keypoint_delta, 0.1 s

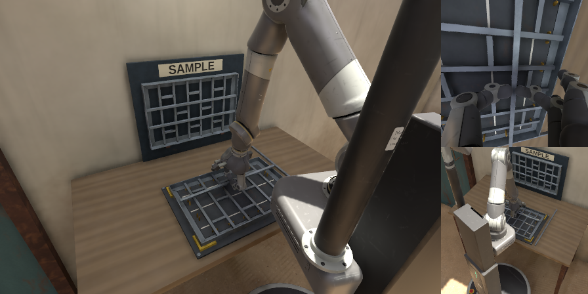R 65 635 748, -9 97 20, -49 -22 84, 3, tips 0 -15 157, 30 95 176, 0 11 160, -30 95 176. Base. Camera 680, 2 53 85, 100 -3 0

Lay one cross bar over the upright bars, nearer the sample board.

R499505500497498504501500496t500513491i500500500m500478485r500500500 B500500500
